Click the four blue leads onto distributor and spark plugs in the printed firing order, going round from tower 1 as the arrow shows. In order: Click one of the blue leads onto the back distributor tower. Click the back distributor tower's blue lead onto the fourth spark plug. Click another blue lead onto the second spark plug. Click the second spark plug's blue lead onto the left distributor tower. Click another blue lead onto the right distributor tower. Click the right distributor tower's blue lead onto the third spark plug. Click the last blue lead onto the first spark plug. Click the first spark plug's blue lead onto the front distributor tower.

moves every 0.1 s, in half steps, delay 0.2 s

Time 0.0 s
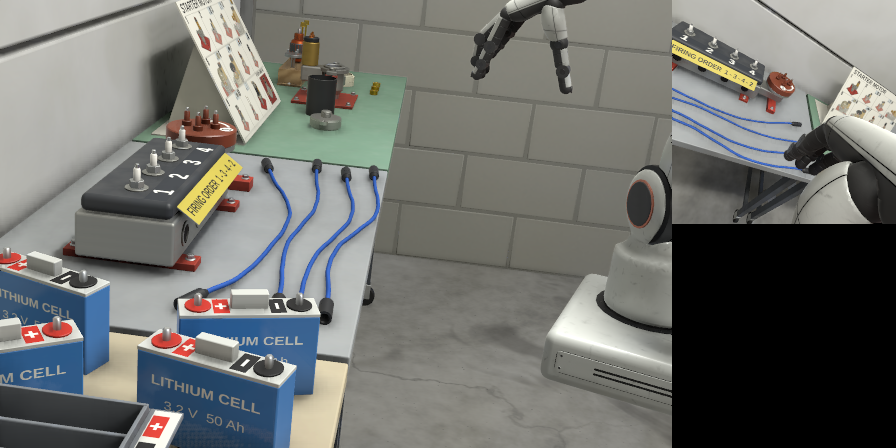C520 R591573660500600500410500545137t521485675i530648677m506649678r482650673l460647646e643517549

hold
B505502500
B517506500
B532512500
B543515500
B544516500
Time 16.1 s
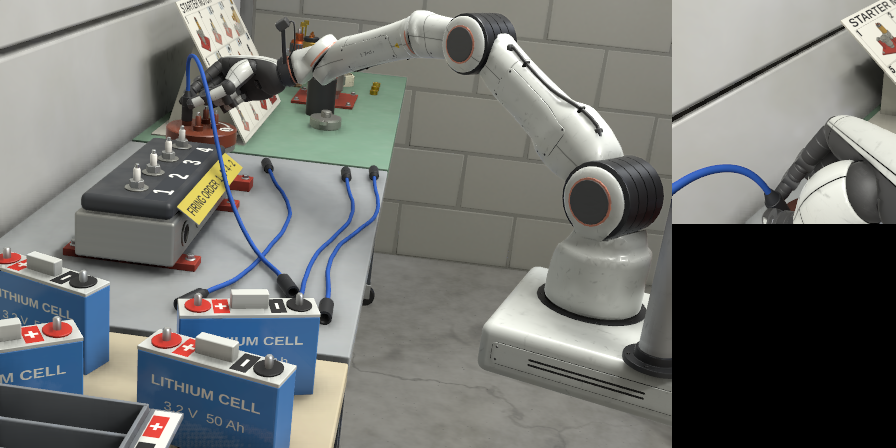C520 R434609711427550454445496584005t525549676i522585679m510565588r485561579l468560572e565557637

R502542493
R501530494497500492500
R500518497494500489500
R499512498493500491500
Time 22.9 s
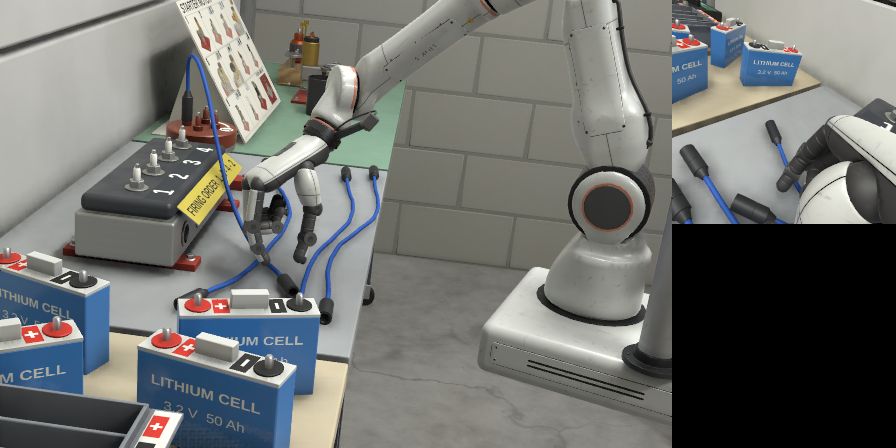C520 R490640586511595472407500464022t521536676i524596678m507562605r486557594l470555585e588518589

R504498502
Ri501500500m499500500
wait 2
Ri506499499m499499492
hold
Rm500499492
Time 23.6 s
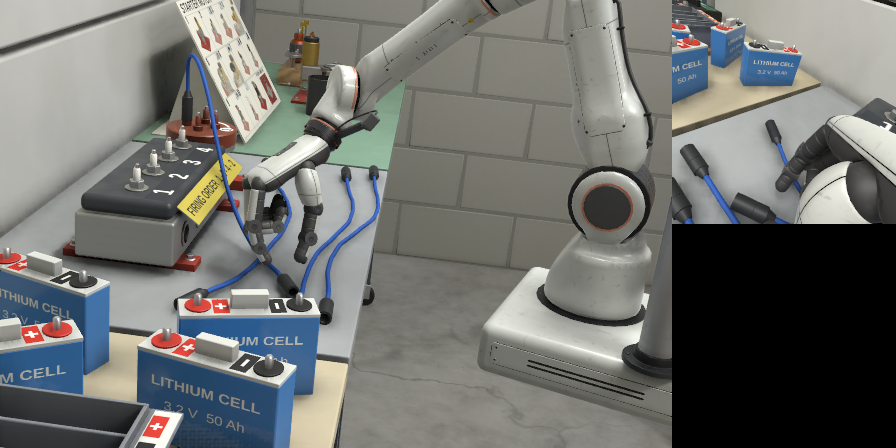C520 R490639586511595472407500464021t521536676i525596679m506562605r486557594l470555585e588518588

Ri501500500m501498494
Rm501497494
Rm501497495
hold
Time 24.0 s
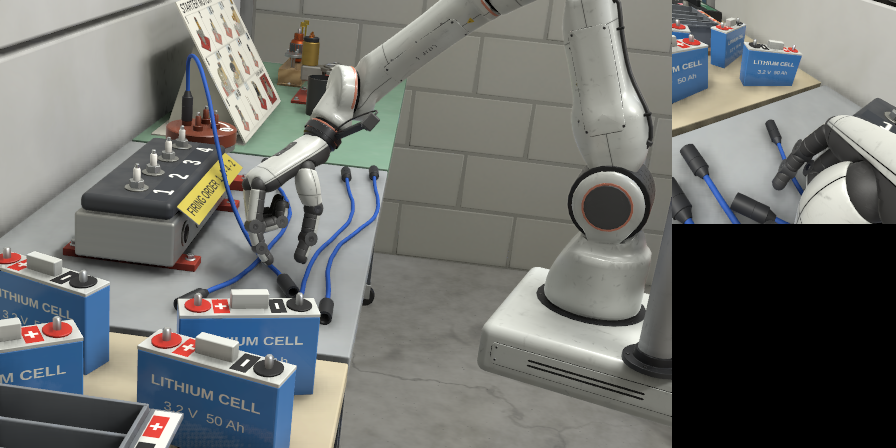C520 R490639586511595472407500464020t521536676i531595678m506560595r486557594l470555585e588518588

Ri499500500m501499499
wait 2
R502502496i491502500m501505515
R503508488504502502500
R503514482507504502500i493500500
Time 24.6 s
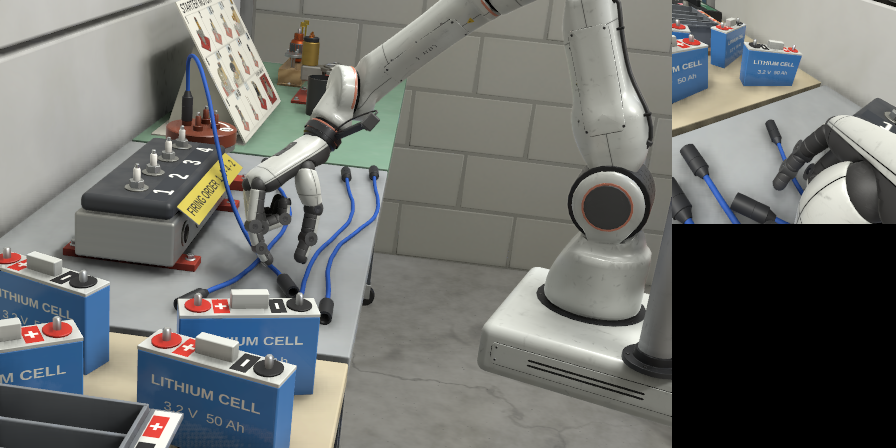C520 R490639586511595472407500464019t521536676i530595678m508557591r486557594l470555585e588518589

R504514479507506502500t501505499i499498499m500501502r500500499l500500499
R503518485t500500501i500499500m500500501r500500501l501500500
R504524492501502502500t500503500i500496500m500500499r500500499l500500499
R502524499t501507499i501492499m500500496r500500496l500501497
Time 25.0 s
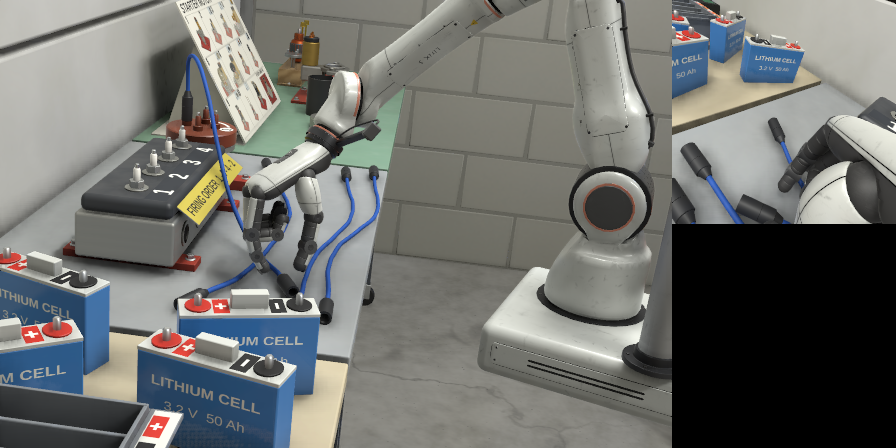C520 R490642583510596475406500466022t521536676i521597678m509562605r486557594l470555585e589517587

R503520500t500499500i499500500m500501501r500500501l500500501
R503512500r500500502
Rt499495501i499505501l501500502
Rt499496501m500500501
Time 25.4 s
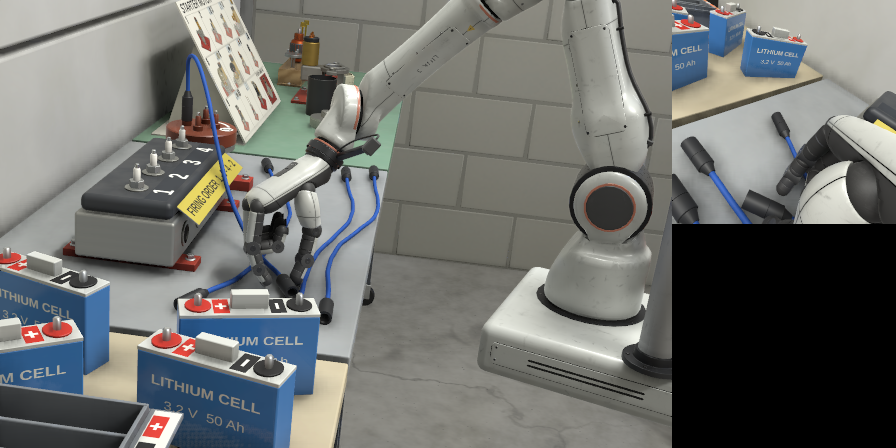C520 R490647582509597475405500467014t522541676i522592677m509561602r486557591l469556582e587518587

hold
hold
R503504500t498497500i500499500
R502506499
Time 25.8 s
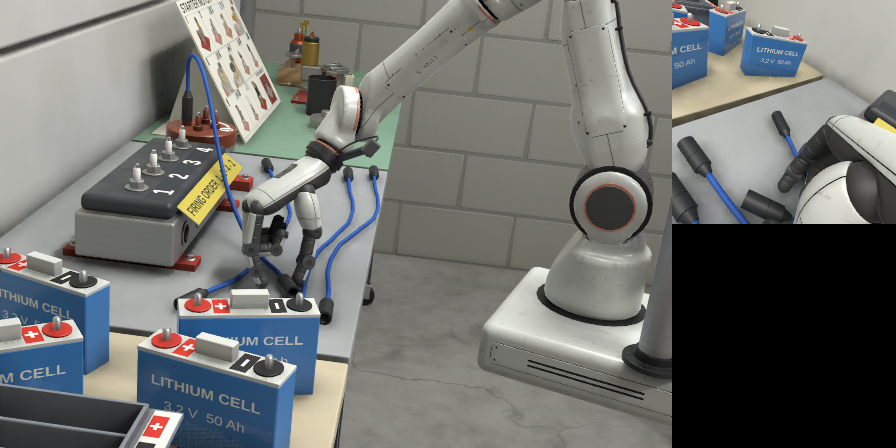C520 R490648582509597475405500467020t522538677i522597678m509562606r486557594l470556585e587518587

Rt498497500
Rt498497501
hold
Rt497497501
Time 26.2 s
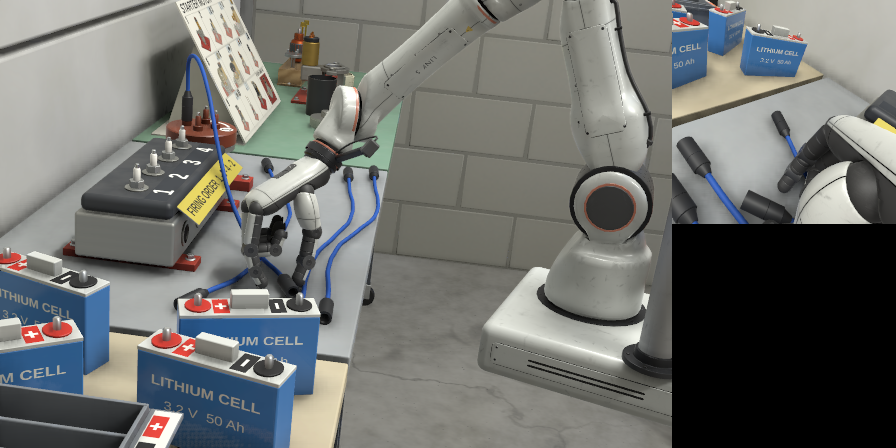C520 R490648582509597475405501467021t522537676i522597678m509562606r486557594l470556584e586518587

R503506500
Rt499499500i500495500
R506506501t499500500
Ri500494500
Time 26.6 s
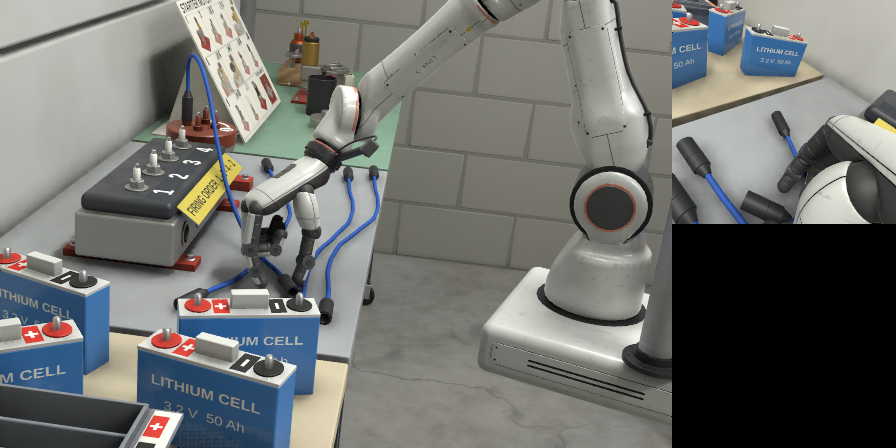C520 R489648582509596475405501468022t522536677i522597678m509562606r486557594l470556585e586518587

R507506499i500494500
Ri500494500
Ri500494500
Ri501494500
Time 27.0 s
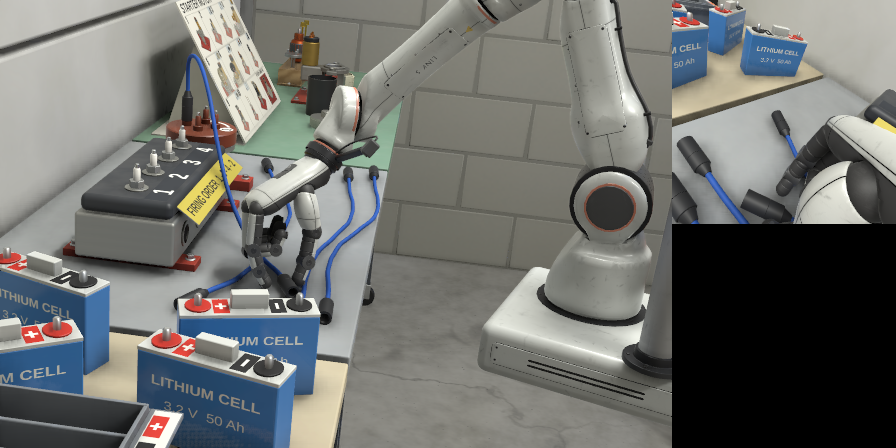C520 R490648582509597475405501467018t523538677i522591678m509562606r486557594l470556584e586518587

Ri501494500
Ri501494500
Ri500494500
Ri501494499
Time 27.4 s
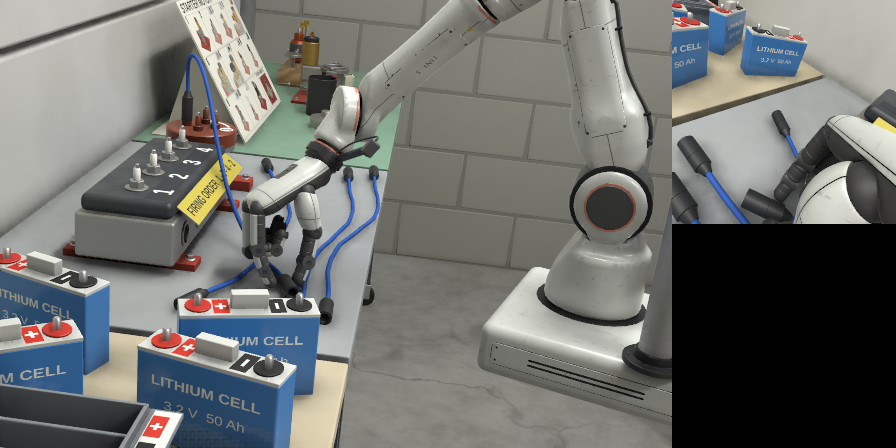C520 R490648582509597476405501467013t523538676i523583679m509562606r486557594l470556585e587518587

Rt499504499
Rt500519496i503481493m500500497r500500497l500500498
Rt502532490i505469486m500499495r500500496l500500496
R504504499t503538487i507463482r500500496l501500496
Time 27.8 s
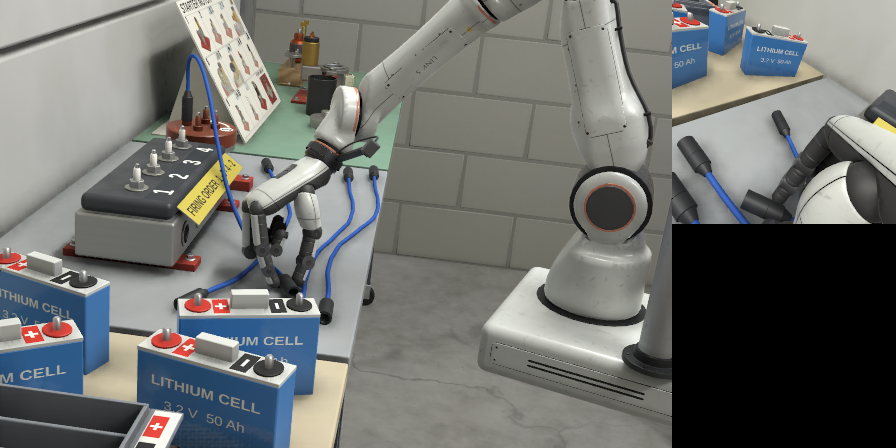C520 R490648582509597475405501467011t523538676i523578679m509562606r486557594l470556584e587518587

Rt503538487m500500495r500500496l501501496
Ri506463482m500500495r500500496l501501496
Rt503538487i507463482r500500496
Rm500500496r500501496l500501497
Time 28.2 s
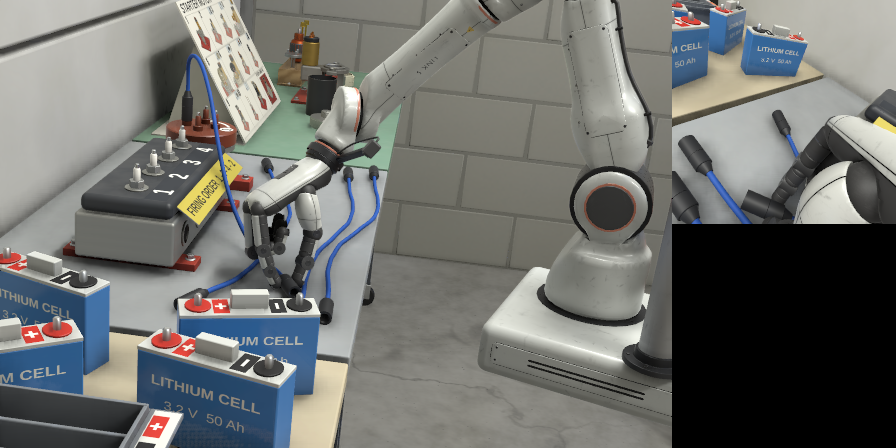C520 R490648582509597476405500467007t522540676i523577678m509561600r486557589l470556580e587518587

Rt503539487i507462482m500500496r500501496l500501497
R503492500
R503474500501500502500t503540486m500500496r499501496l500501497
R501448504505500503500
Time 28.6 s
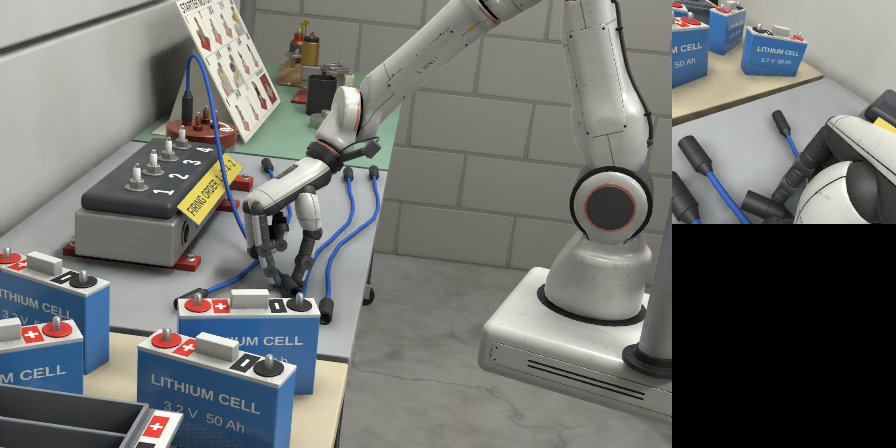C520 R490648582509597476405500467008t522540676i524577678m509561595r486558585l470558576e587518587

R496420514512500508500i508461481m500501497r499502498l500501498
R488404527519498511500
R483408539525498516500m500502498r500502499
R476422547531498519500
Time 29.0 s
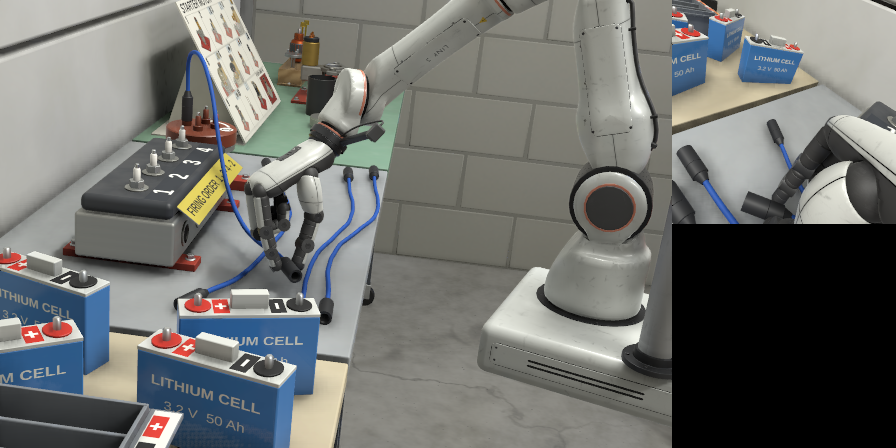C520 R489638583506598480405499468008t521541677i523577679m509562591r486559581l469559573e595516584

R471432554530498522500
R472444555530496522500
R472452558530496522500
R469458558532498521500
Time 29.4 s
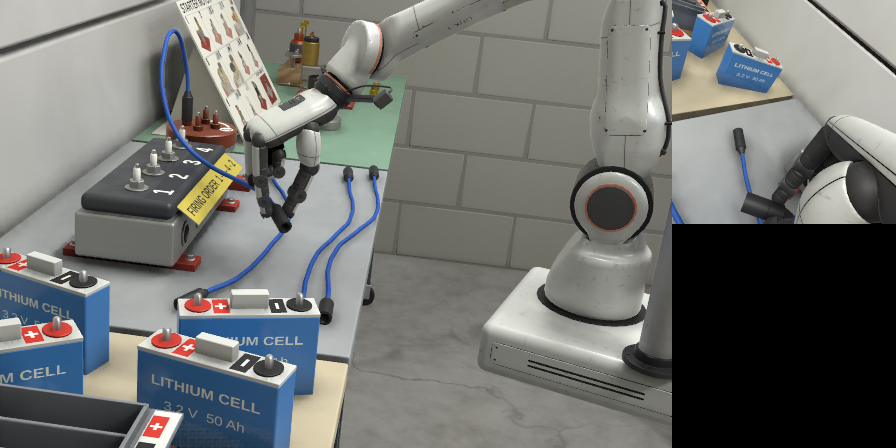C520 R484621594492600500406493465009t520541677i523577679m509564589r486560580l469559572e606514580

R469464558532500521500
R468468556532500521500
R467472555533502519500
R464476551535506518500
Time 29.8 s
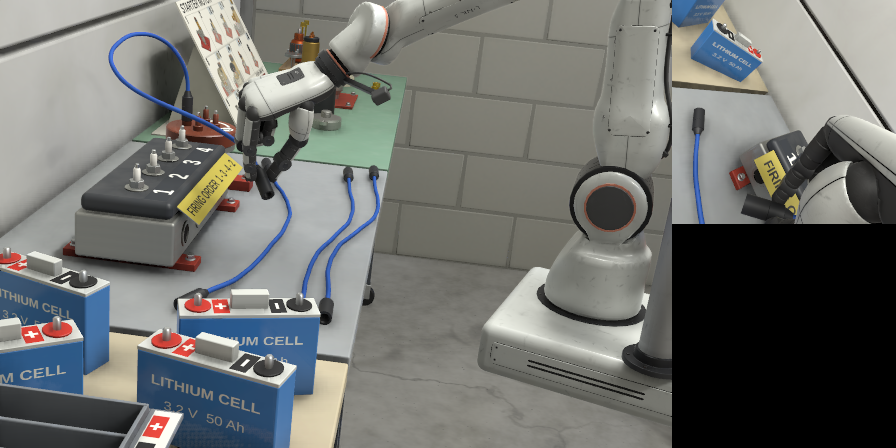C520 R476611607477595522409487461008t519541676i523577679m509564589r486560580l469559572e609513579

R462478548537508517500
R461480544535510515500
R461482541533512512500t508539486r500501499
R460482540534512511500
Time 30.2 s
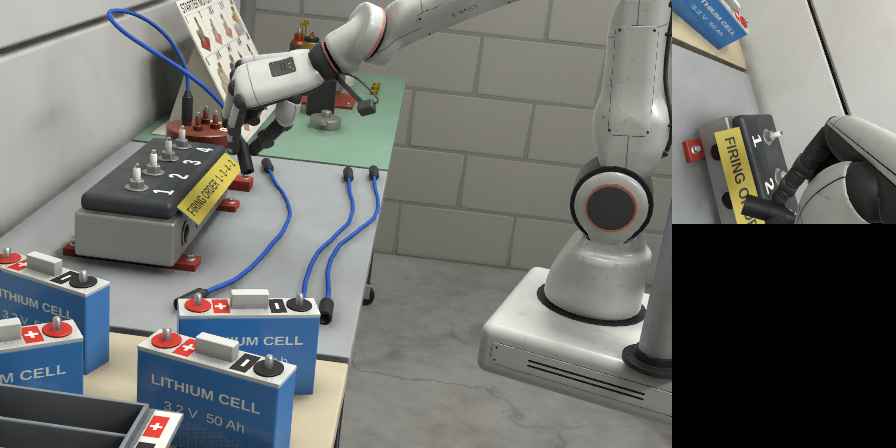C520 R467605620466583545409484460008t519541676i523577679m509564589r486560580l469559572e608513580

R456480541536514510500
R451478544536516510500
R450482550535516505500
R448482560537514501500
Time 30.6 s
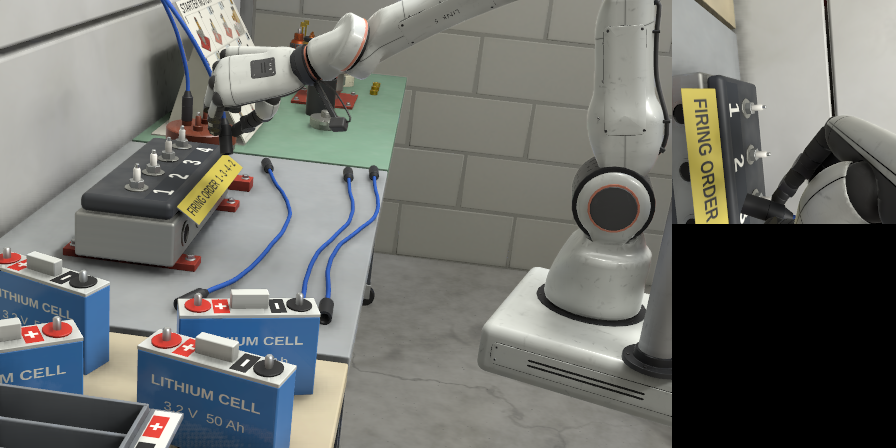C520 R458600631465566567407486465009t520541676i523577679m509564589r486561580l469559572e601514581

R446486571537514498500
R448492582534516498500
R453504591530514496500
R460514591523510497500
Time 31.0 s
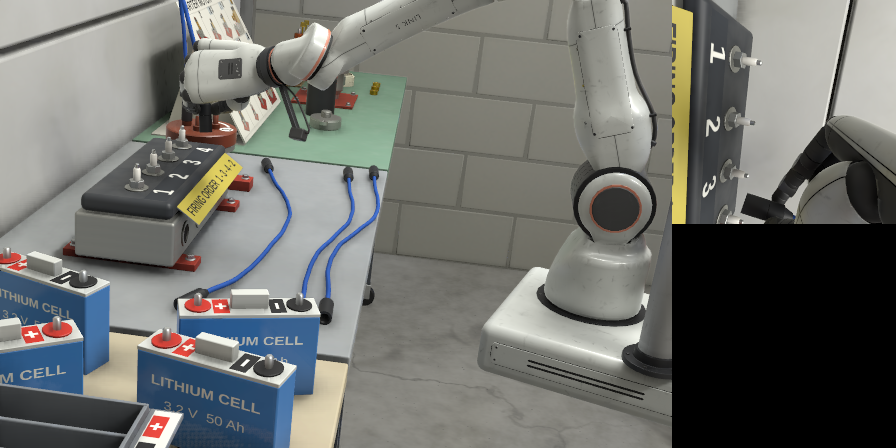C520 R447596644473546585404493473009t520541677i523577679m509564589r486561580l469559572e586518583

R471518576514504499500
R485518555
R497512528504500502500
R502504509501500502500
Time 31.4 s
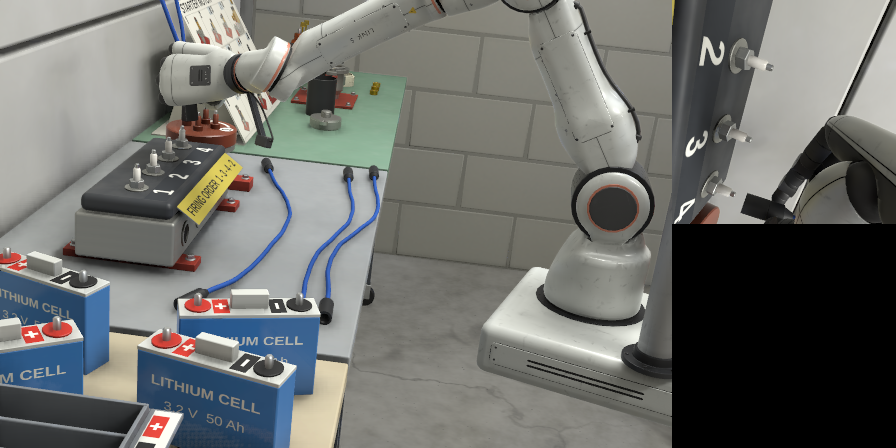C520 R438597663482532593402500481009t520541677i523577679m509564589r486561580l469559572e572525588

hold
hold
hold
hold
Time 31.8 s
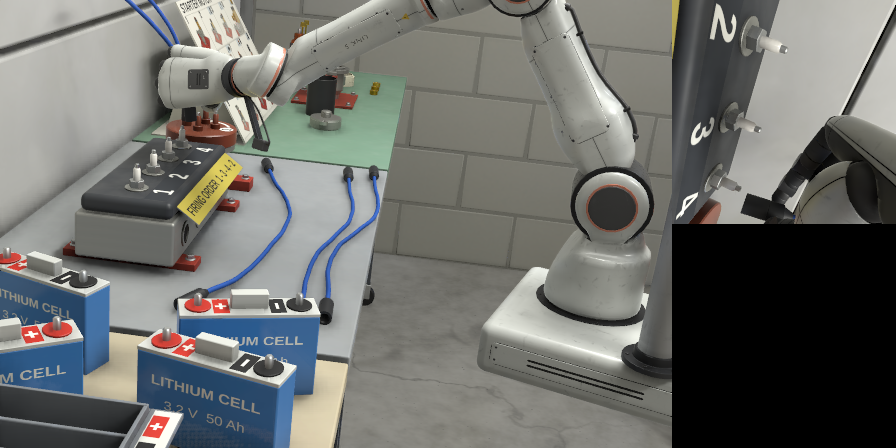C520 R437598667482531593402500481009t520541677i523577679m509564589r486561580l469559572e570526590

hold
hold
hold
hold
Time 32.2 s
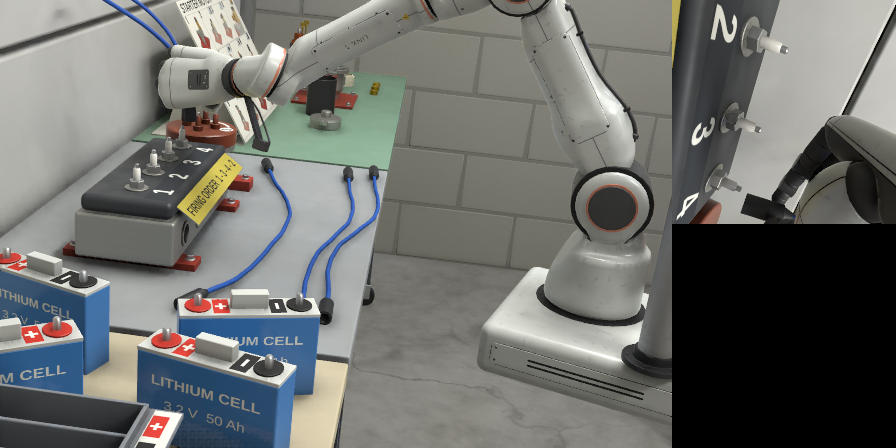C520 R437599667482531593402500481009t520541677i523577679m509564589r486561580l469559572e570526590

hold
R500500503501500507500
R495504504501500514500
R492508503501500517500
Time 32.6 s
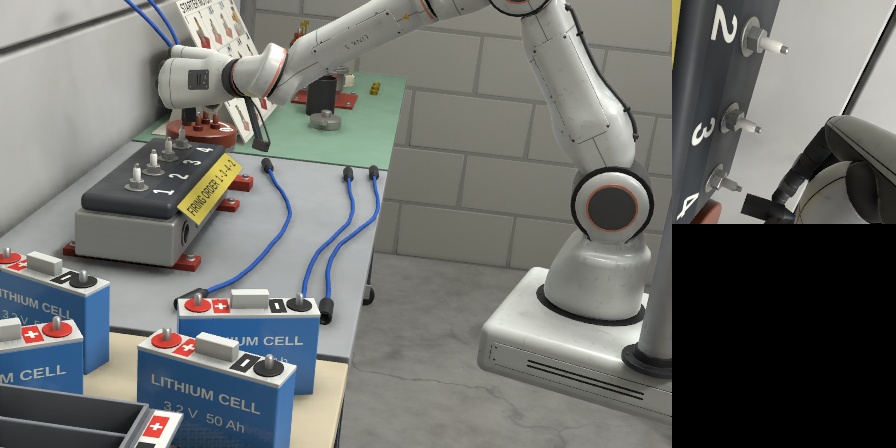C520 R437599667482531593402500481009t520541677i523577679m509564589r486561580l469559572e570526590

R491504502501500517500
R496504501502500512500
R500506500
R503510500
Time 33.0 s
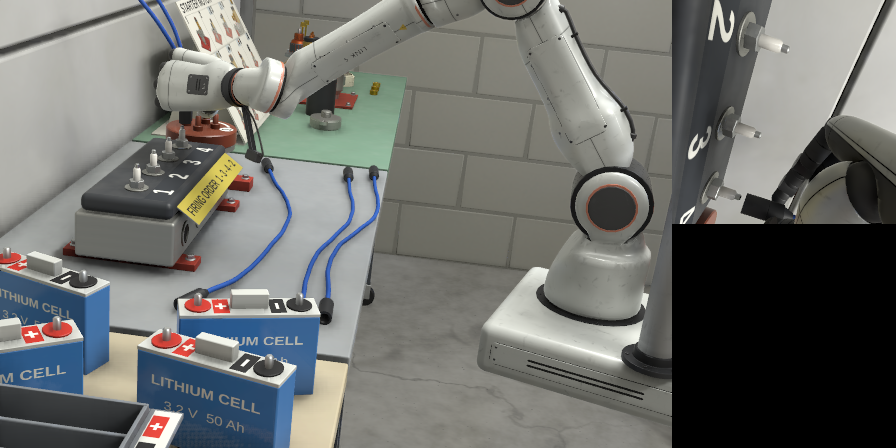C520 R435600667478528593403489481009t520541677i523577679m509564589r486561580l469559572e567528591

R503516500
R503520500
R503518500
R503510500
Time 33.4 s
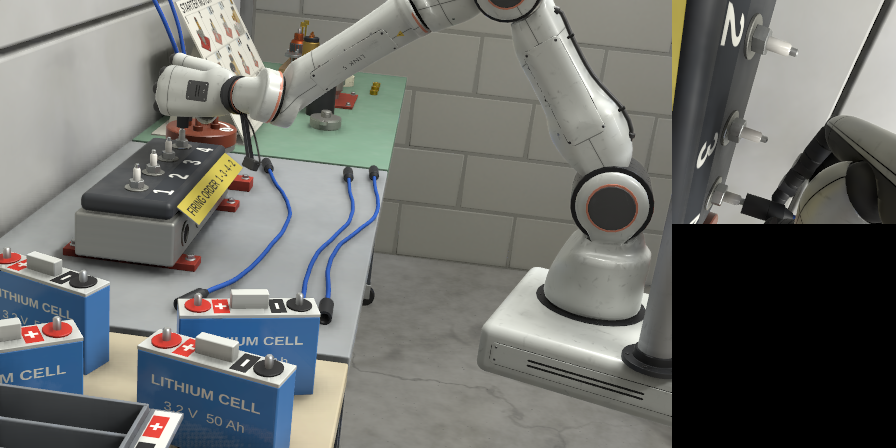C520 R434602667478527594403487481009t520541677i523577679m509564589r486561580l469559572e566529591

Rt508540486
hold
hold
R504504502
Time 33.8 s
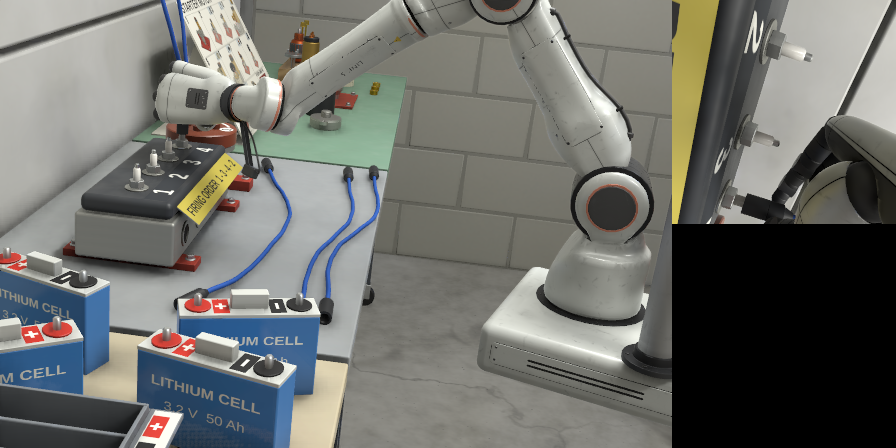C520 R434605667478527594403487481009t520541677i523577679m509564589r486561580l469559572e564530592

R504514502498500501500
R504526502498500504500
R507534502498500507500
R510532503498500507500
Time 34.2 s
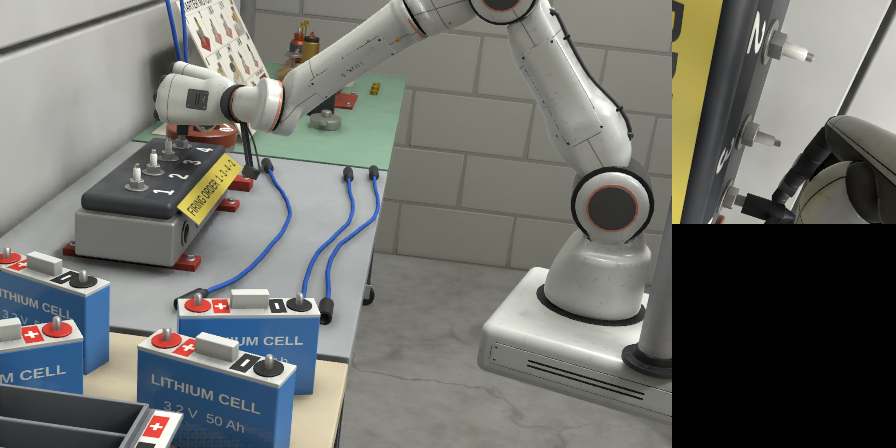C520 R434606667477527594403486481008t519541676i523577679m509564589r486561580l469559572e564530592

R511536504497500505500t507538486
R509540505495500504500
R509540505494502502500
R509536505
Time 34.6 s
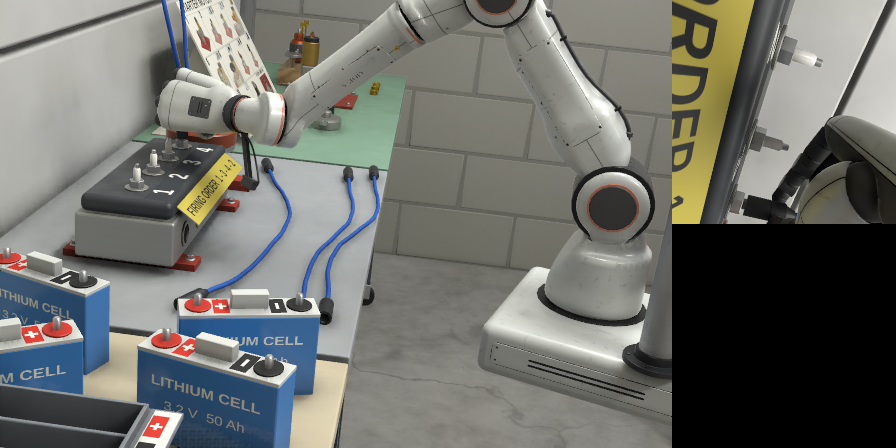C520 R435608667475525594404480480007t516543676i523578679m509564589r486561579l469559572e562531592

R508538504
R508540504
R508540504495500497500
hold
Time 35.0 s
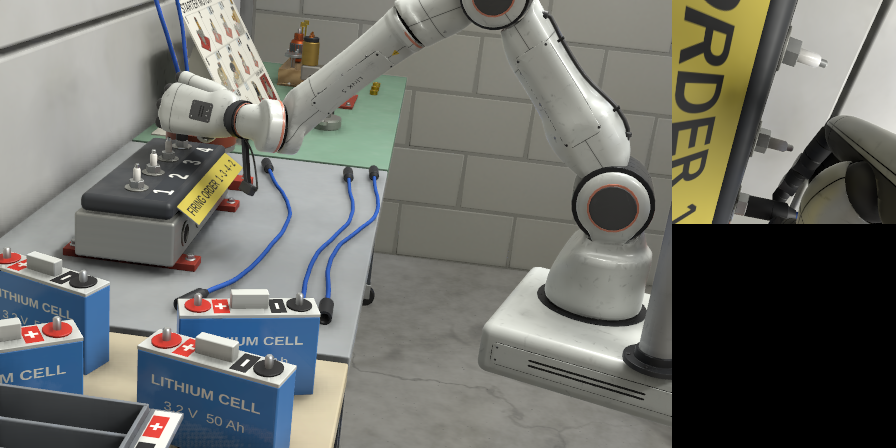C520 R435609667475525594405477480007t515544675i523579680m509564589r486561579l469559572e561532593

hold
hold
R507528505495502491500
R504516505496502488500
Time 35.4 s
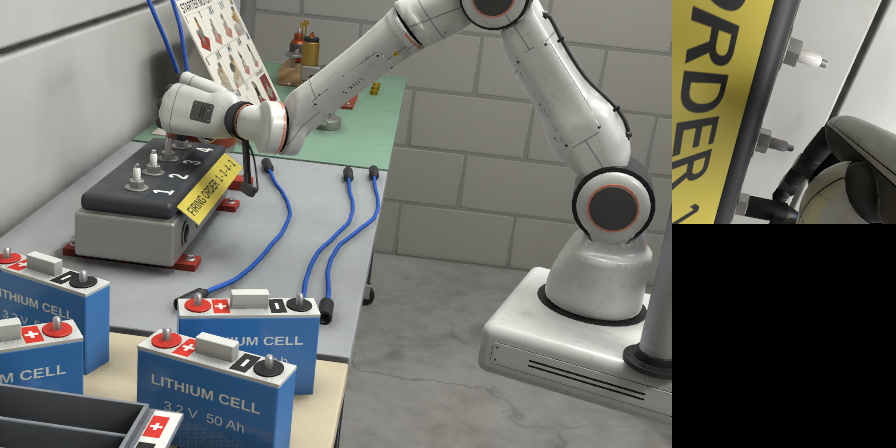C520 R435609667474524594405477480006t515544675i523579680m509564589r486561579l469559572e561532593

R502510503497500490500
R502506503498500491500
R502504503
R502502503
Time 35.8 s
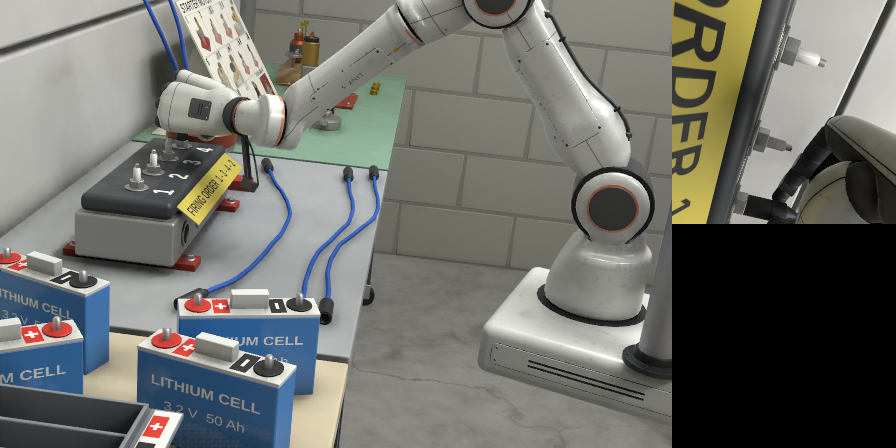C520 R435609667476526593404481480007t517543676i523579679m509564589r486561579l469559572e562531592

hold
hold
R501498502
R502496503
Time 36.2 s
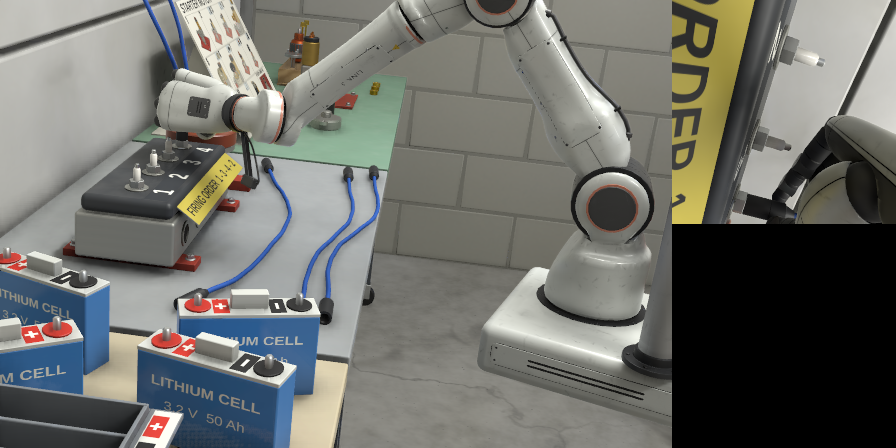C520 R435608667476527593403483480007t518543676i523578679m509564589r486561579l469559572e563531592

hold
hold
R502498503t503520495i504479492
Rt499500500i500499500
Rt500499500i500501500
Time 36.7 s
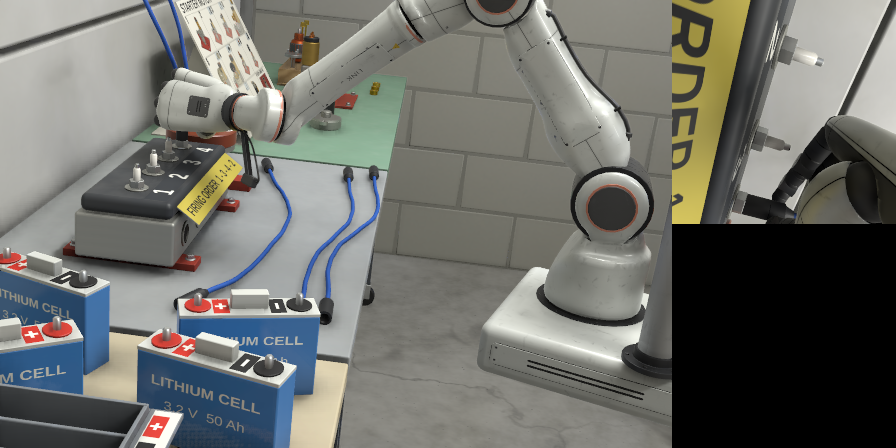C520 R435608667476527593403483481008t518542676i523578679m509564589r486561579l469559572e563531592

R504500502t500499500i499502500
Rt501499499i500502499
Rt501498499i500502499
Rt502493500i499512499m500499506r500498505l501498504
Rt502490501i498520498l500498504
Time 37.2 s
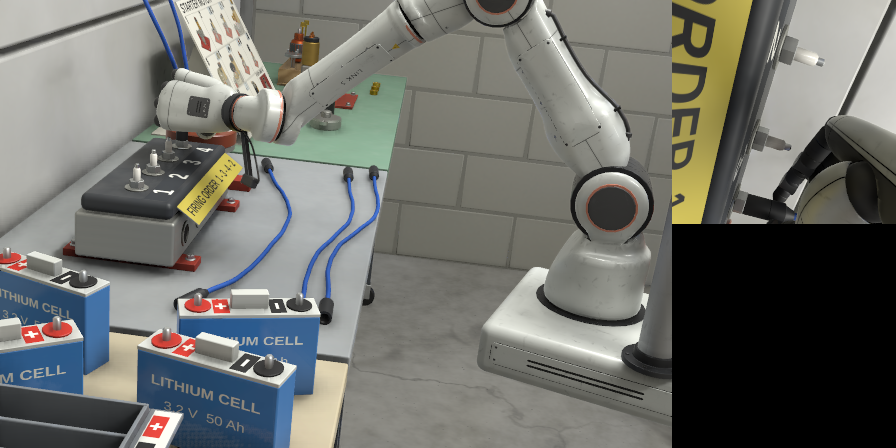C520 R435608667477527593403483481012t518540676i523581680m509564589r486561579l469559572e563531592

Rt502494501i498515499m500498511r500497510l501498508
Rt501499501i499506500m500500506l501498506
Rt501503500i500498500m500501506r499500505l500500505
Rt501504500m500500503r500500503l500500502
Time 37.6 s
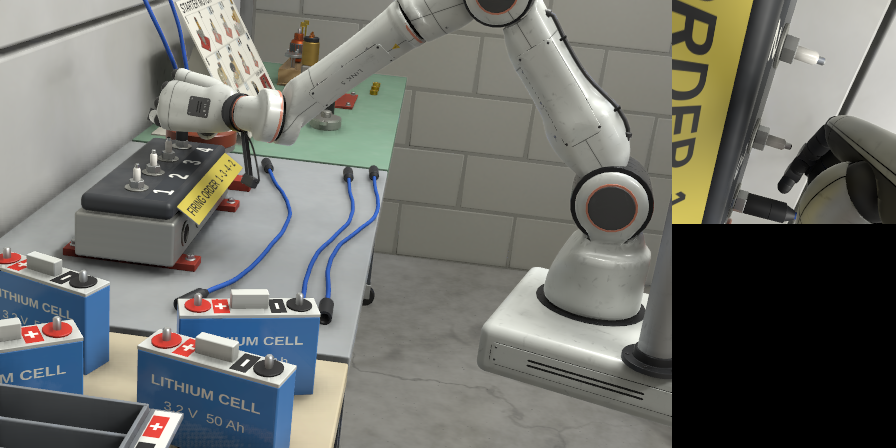C520 R435609668477527593403483481028t520531677i521598678m509562596r486558585l469557577e563531592

R506492488t501504500i500498500m500500503r500500503l500500503
R509484467m499500503
R517474441497502500500m499500503r500499502
R523468420493504501500
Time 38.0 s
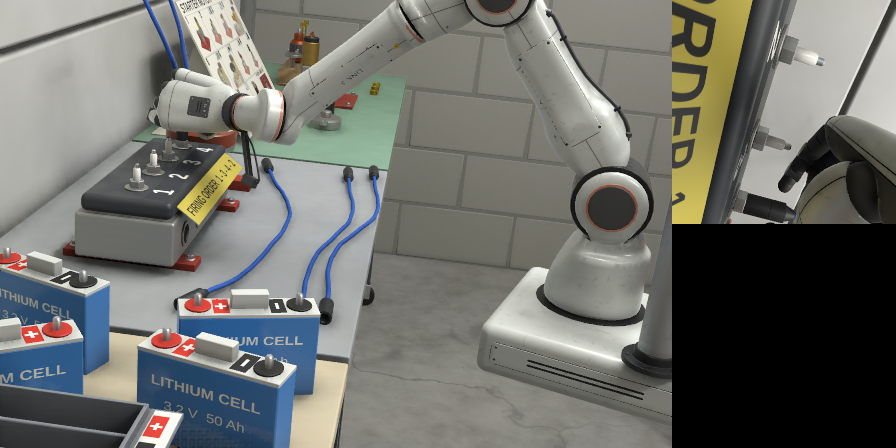C520 R435608667477527593403483481023t521535677i521597678m509562602r486558592l469556582e563530592

R528470406485506504500m500500502
R531478404477508506500
R531484404472512507500
R530490407468512508500
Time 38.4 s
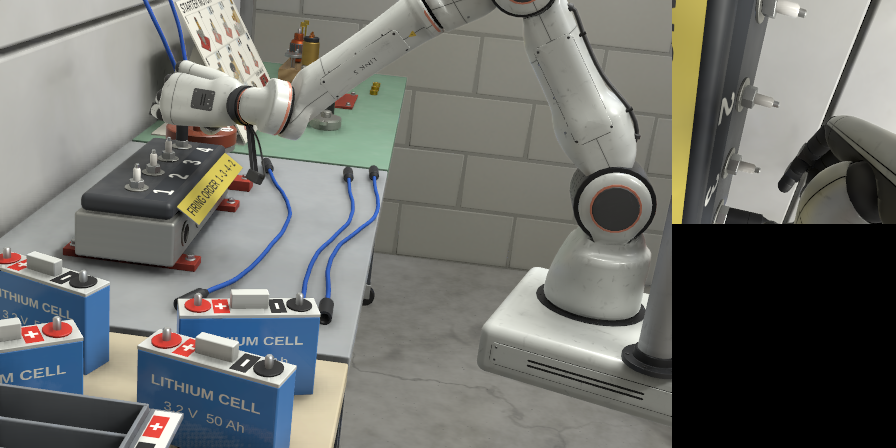C520 R439603651478532592403481483022t521536677i521597678m509561604r486557594l469556584e570525585

R527498412465512507500
R525502416465512507500
R525504419464512506500
R526506420464512506500
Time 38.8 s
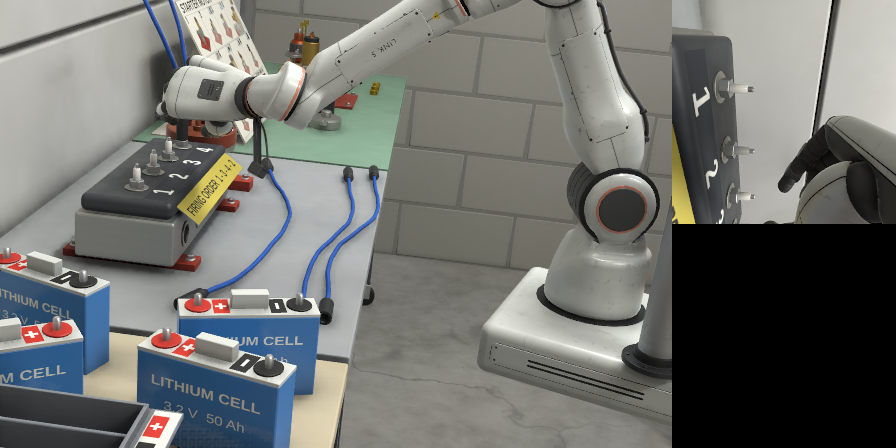C520 R445602630482551584404473496022t521536677i521597678m509562605r486557594l469556584e579520578

R524506424465512505500
R523508426465512505500
R521508427463514504500
R522510431464514503500
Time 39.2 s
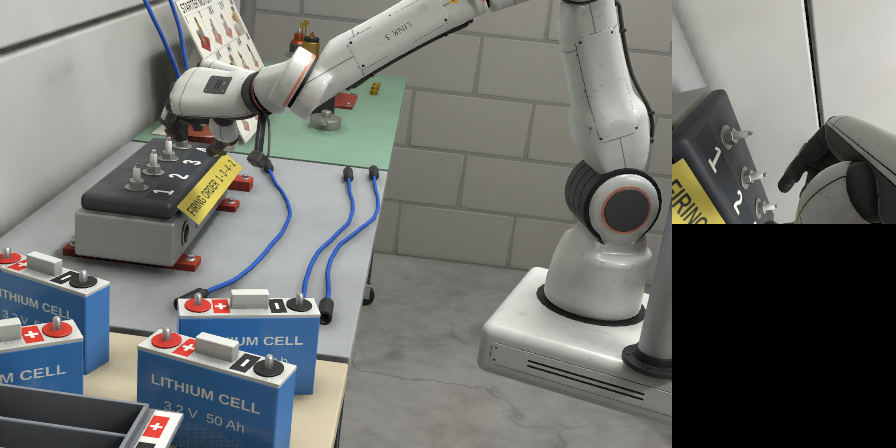C520 R450604612485570570406469511022t521536677i521597678m509562605r486557594l469556584e584518575

R519512434464514503500
R519514437466514502500
R517518438464514500500
R518520439464514500500
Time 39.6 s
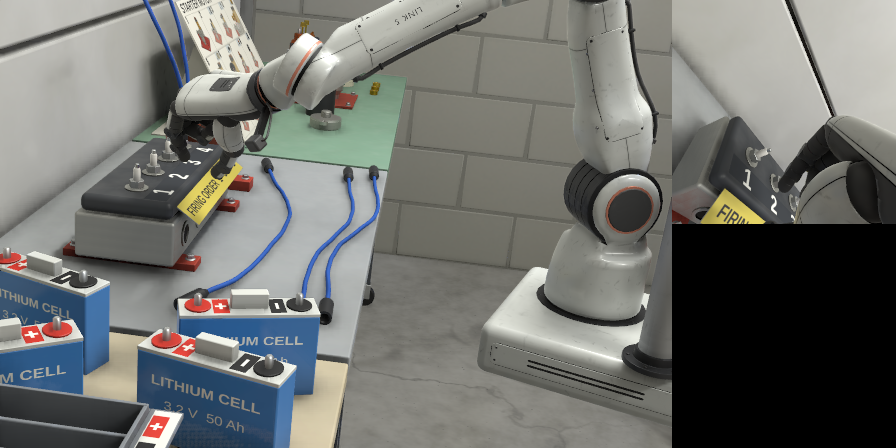C520 R455608596488585551409471528022t521536677i521597678m509562605r486557594l469556584e588517573

R517526441464514500500
R517530441465514497500
R516542443465514497500
R514552448465512497500
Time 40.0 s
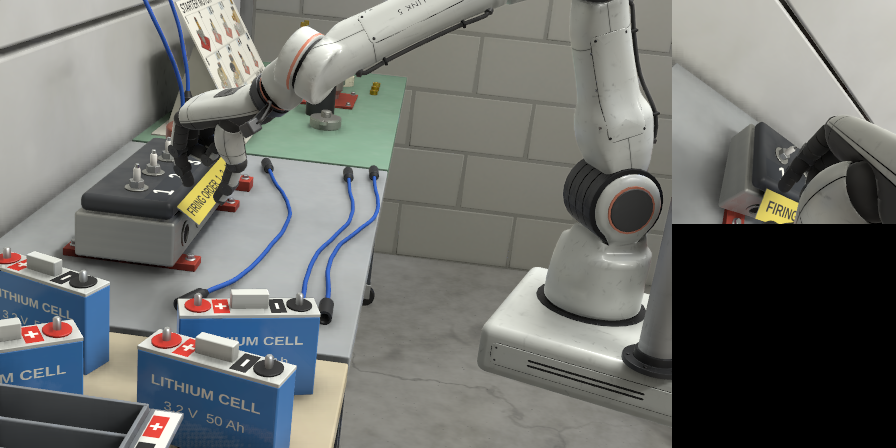C520 R458613581492595529413479544022t521536677i521597678m509562605r486557594l469556584e589517572

R514566453466512496500
R513580462469510497500
R510582474476508499500
R506568488
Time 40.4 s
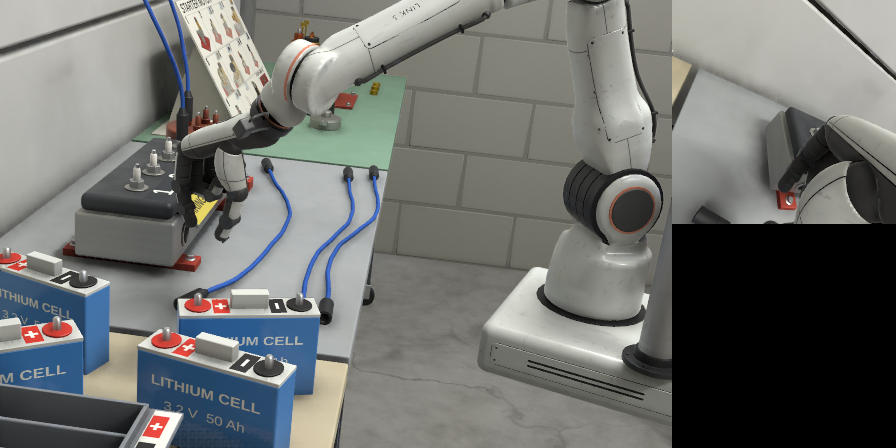C520 R461625568495600505417493556022t521536677i521597678m509562605r486557594l469556584e586518571

R505542496496502501500i500499500
R504520499
hold
Ri500499500
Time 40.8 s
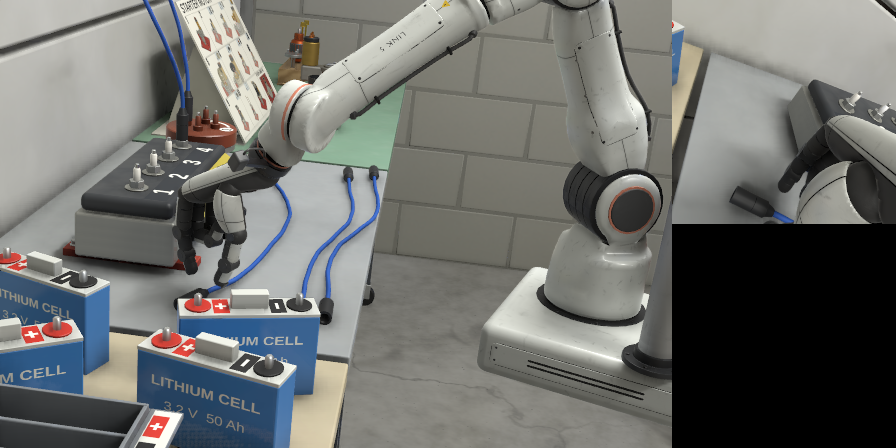C520 R462640563496600494419500559022t521536677i521597678m509562605r486557594l469556584e580520570

hold
hold
hold
R501498504
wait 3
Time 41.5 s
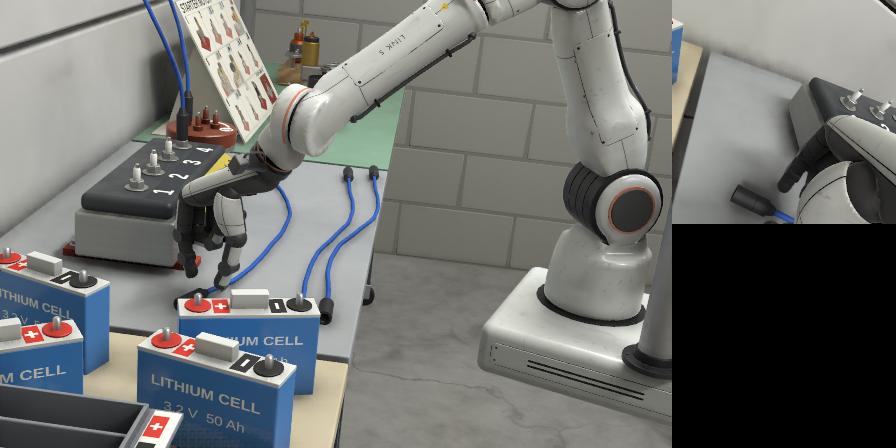C520 R462640564496600494419500559022t521536677i522597678m509562605r486557594l469556584e580520570

R496504495502494499500
R484514487503486498500
R482524484504484499500
R491526492
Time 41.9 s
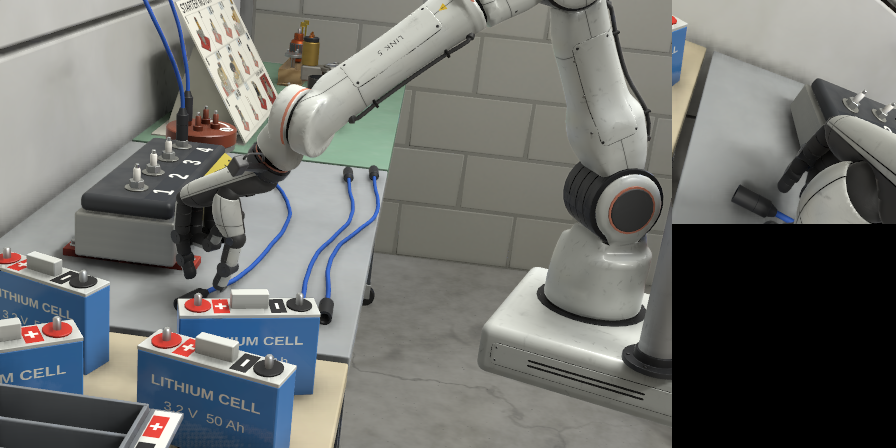C520 R461641563497600495418500557022t521536677i522597678m509562605r486557594l469556584e579521570

R502524499
R504518502498500501500
R503512500
hold
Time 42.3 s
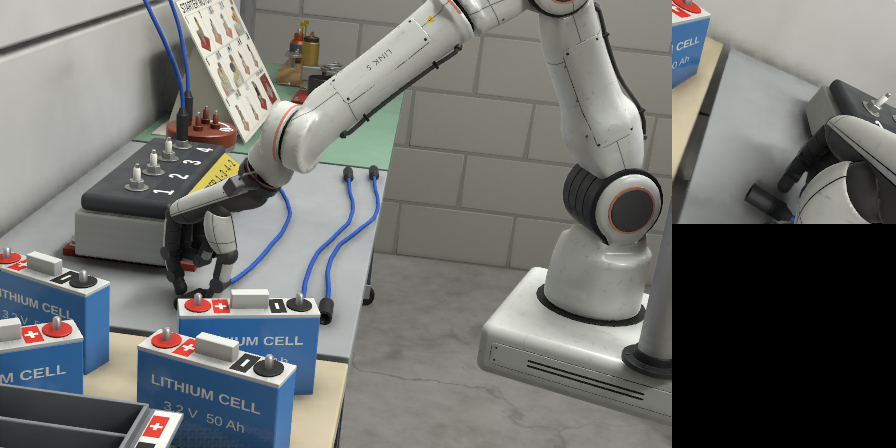C520 R459647561498600496415500552022t521536677i522597678m509562605r486557594l469556584e575523569

hold
Rt500504500i499497500
R504504502t500506500i500495500
R505504503i500494500
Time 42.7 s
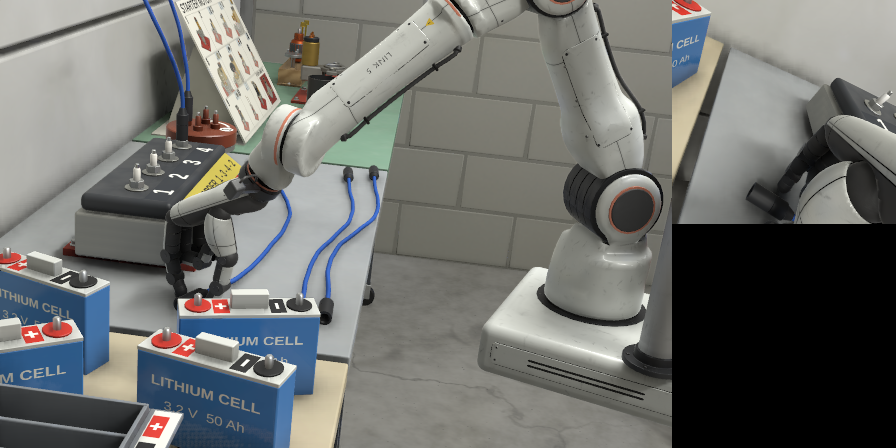C520 R459648561497600496415500552021t521536677i522596678m509562605r486557594l469556584e574523569

Rt500505500i500493500
R507504502t500505500i500493500
R507506502t500505500i501493500
Rt500505499i501492499
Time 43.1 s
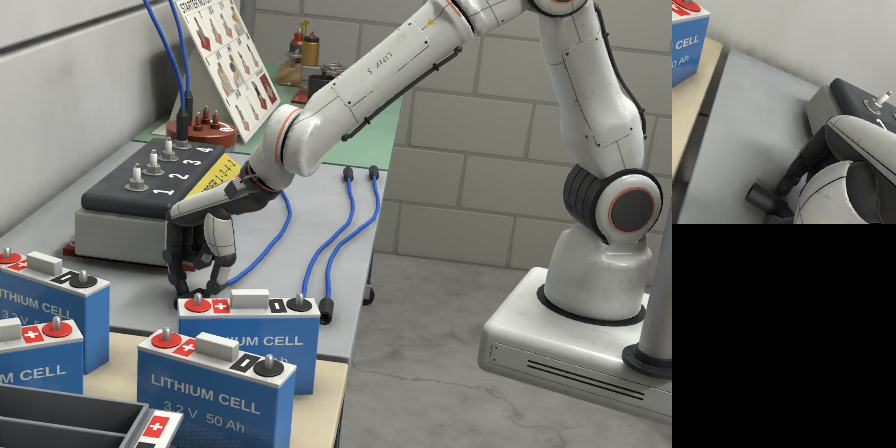C520 R459648561497600496415499552012t521543677i521592679m509562605r486557594l469556584e574523569

Rt500505500i501491499
Rt499501500i500496499
R506506501t501513496i503484495m500500498r500501498l501500499
Rt503527490i505472489m500499495r500500496l501501496
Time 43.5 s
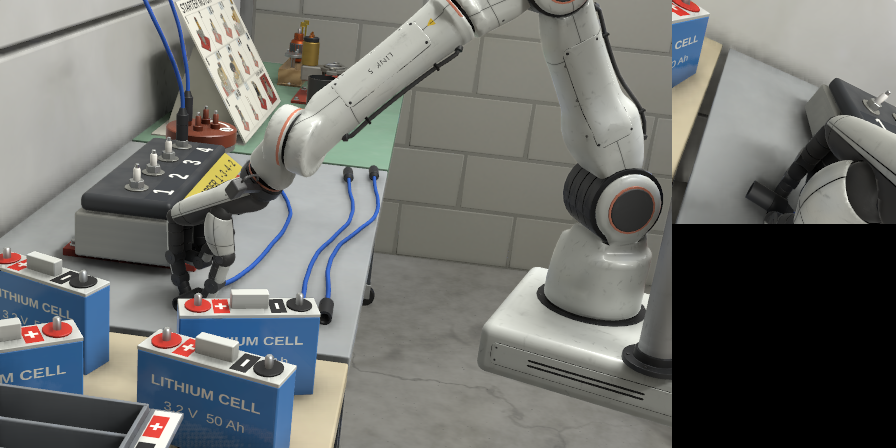C520 R459647562496600496415499552007t522547677i522587679m509562605r486557594l469556584e575523569

Rt504537484i507463483r500500496
Rt504536485i506464484m500500495r500500496l501501496
Rt504536485m500500495r500500496l501501497
Ri507464484r500500496l500501497
